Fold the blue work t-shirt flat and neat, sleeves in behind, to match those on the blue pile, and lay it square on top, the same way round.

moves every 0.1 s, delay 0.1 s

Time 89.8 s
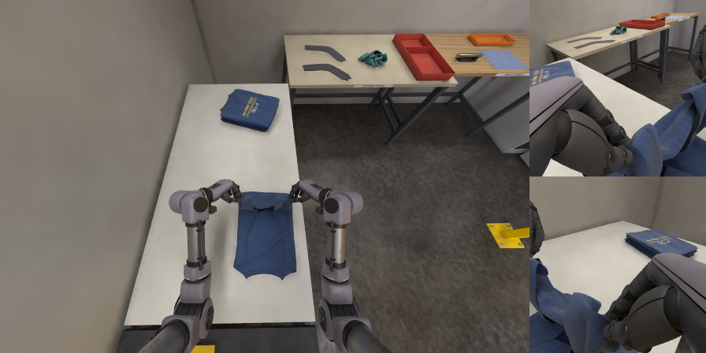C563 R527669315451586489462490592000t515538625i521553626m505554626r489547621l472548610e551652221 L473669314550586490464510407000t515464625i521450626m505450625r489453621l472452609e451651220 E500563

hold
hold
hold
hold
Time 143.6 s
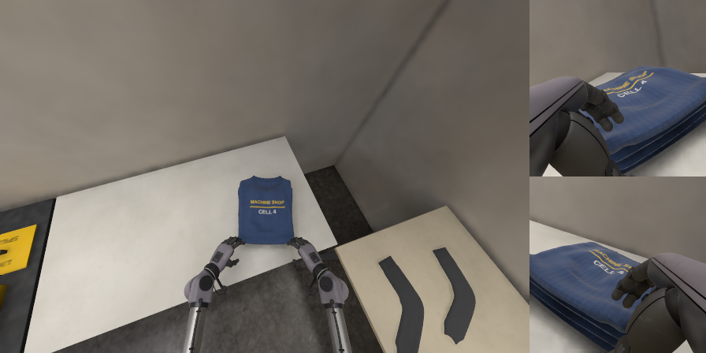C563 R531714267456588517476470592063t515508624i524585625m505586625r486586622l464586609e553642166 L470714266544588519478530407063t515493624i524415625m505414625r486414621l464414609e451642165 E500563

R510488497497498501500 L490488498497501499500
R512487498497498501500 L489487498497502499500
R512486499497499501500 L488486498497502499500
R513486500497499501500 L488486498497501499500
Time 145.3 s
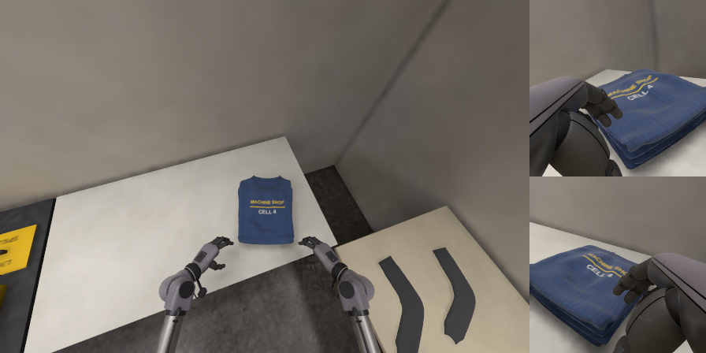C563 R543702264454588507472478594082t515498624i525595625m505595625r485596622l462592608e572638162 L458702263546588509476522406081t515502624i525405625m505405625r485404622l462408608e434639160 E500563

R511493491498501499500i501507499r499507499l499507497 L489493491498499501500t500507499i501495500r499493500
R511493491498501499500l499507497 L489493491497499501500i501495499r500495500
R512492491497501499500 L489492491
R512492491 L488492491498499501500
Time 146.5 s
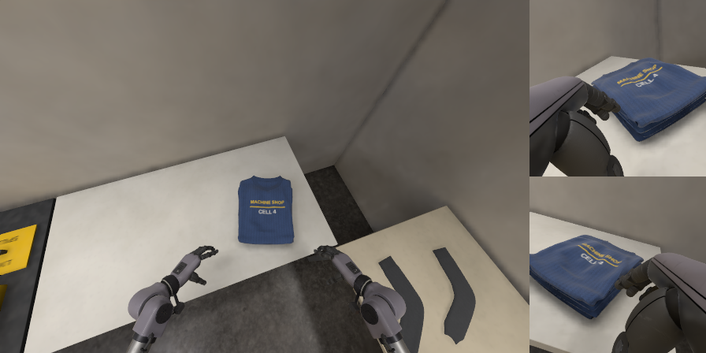C563 R558692253458591500474488596096t515488623i526604625m505606626r484606621l461600604e597622155 L444693251543590501478512403096t515512623i526395625m505394626r484394622l461401605e411624151 E500563

R502499499 L498498498
L499499500
hold
hold
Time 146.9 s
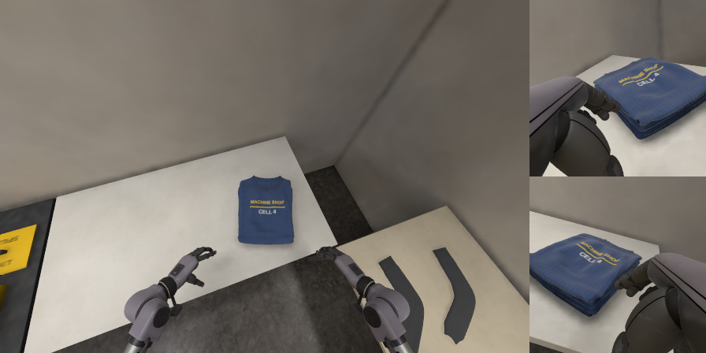C563 R559692252457591500475489596096t515488623i526604625m505606626r484606621l461600604e598621155 L443692250542591501478512403096t515512623i526395625m505394626r484394622l461401605e410623151 E500563

hold
hold
hold
hold
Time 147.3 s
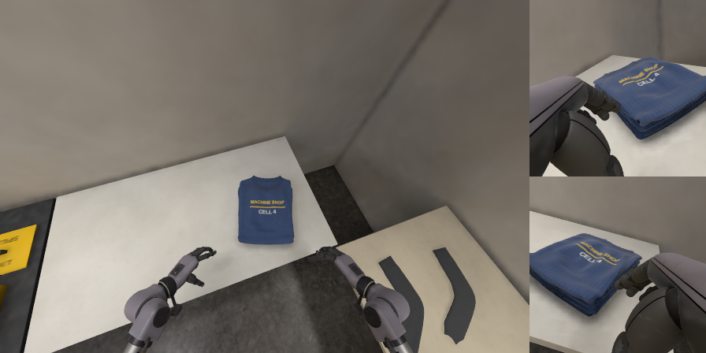C563 R559692252458591500475489596096t515488623i526604625m505606626r484606621l461600604e598621155 L443692250542591501478512403096t515512623i526395625m505394626r484394622l461401605e410623151 E500563

hold
hold
hold
hold
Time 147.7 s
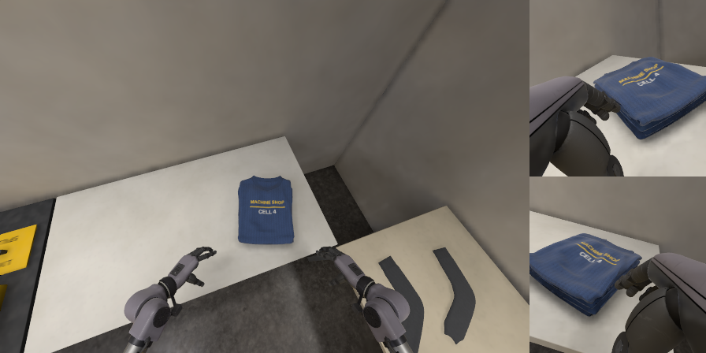C563 R559692252458591500475489596096t515488623i526604625m505606626r484606621l461600604e598621155 L443692250542591501478512403096t515512623i526395625m505394626r484394622l461401605e410623151 E500563

done
